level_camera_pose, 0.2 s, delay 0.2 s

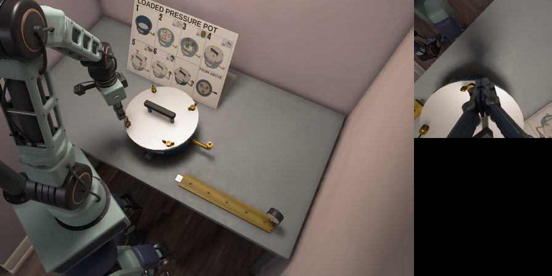R -283 917 585, 0 100 -1, -56 1 83, 0. Camera 1072, 0 88 48, 100 0 0
R429729396500600499444501583000

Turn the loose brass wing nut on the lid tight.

R440729393500600500444500583000
